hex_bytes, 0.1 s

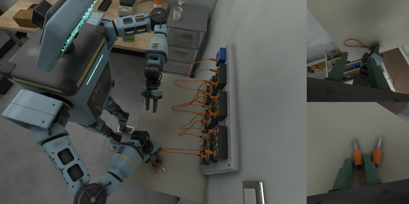R 29 880 92, 43 78 -46, -73 0 -69, 25. L -10 746 356, -5 75 -66, 78 -39 -50, 40. Base. Camera 896, 0 88 47, 100 0 0

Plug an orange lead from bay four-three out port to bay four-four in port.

800800800800800800C6B800800800800800800A3C800800800
